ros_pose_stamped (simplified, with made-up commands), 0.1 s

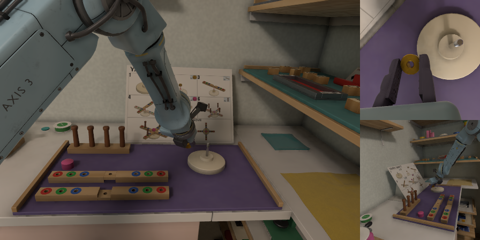R 566 -399 78, 54 -35 -77, -55 -84 0, 27. Camera -78 -294 418, 92 -9 -38, -8 -100 5
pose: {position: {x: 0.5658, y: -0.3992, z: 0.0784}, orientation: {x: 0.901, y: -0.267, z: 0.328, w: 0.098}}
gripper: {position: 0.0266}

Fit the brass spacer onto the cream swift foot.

pose: {position: {x: 0.5534, y: -0.4344, z: 0.1144}, orientation: {x: 0.896, y: -0.283, z: 0.326, w: 0.104}}
gripper: {position: 0.0160}
